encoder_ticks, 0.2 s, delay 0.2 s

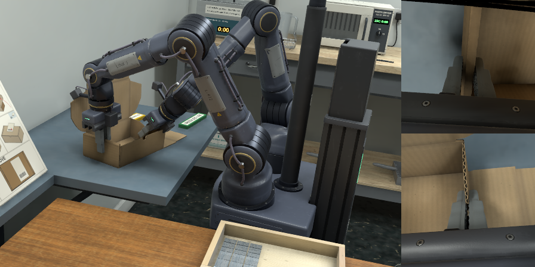R joints -70 44 -27 113 -65 35 112, 446 31 30, 67 -13 -73, -19 -98 0, 2. L joints 5 24 5 94 -18 64 -3, 468 239 48, -2 -11 -99, -20 -97 11, 13. Torso joints 329. Base. Camera -247 1470 617, 31 -89 -34, -93 -36 9
1250,2545,1742,3335,1310,2443,3323,2,2103,2321,2107,3120,1847,2780,2012,13,329,0,0,2048

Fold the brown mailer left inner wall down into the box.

1246,2552,1738,3337,1303,2437,3334,0,2144,2329,2115,3105,1898,2784,1960,6,328,0,0,2048
